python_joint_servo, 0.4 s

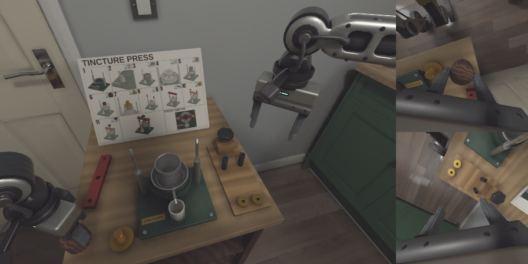R joints 105 64 -102 113 -83 89 -86, 400 -277 1017, 0 0 -100, 71 71 0, 78. L joints 80 56 -102 124 -106 77 -140, 338 202 875, 0 0 -100, 51 86 0, 53. Torso joints 438. Base. Camera 120 -21 1317, 71 -19 -68, -26 -97 0
right.servo_j([1.835, 1.113, -1.772, 1.976, -1.450, 1.558, -1.503])
right.gripper.move(0.078)
left.servo_j([1.388, 0.981, -1.772, 2.167, -1.855, 1.343, -2.441])
left.gripper.move(0.053)
torso.move(0.438)
base.move(0.000, 0.000, 0.000)

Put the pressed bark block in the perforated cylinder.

right.servo_j([1.835, 1.113, -1.772, 1.975, -1.450, 1.557, -1.505])
left.servo_j([1.560, 0.981, -1.624, 2.236, -1.609, 1.529, -2.415])
left.gripper.move(0.048)
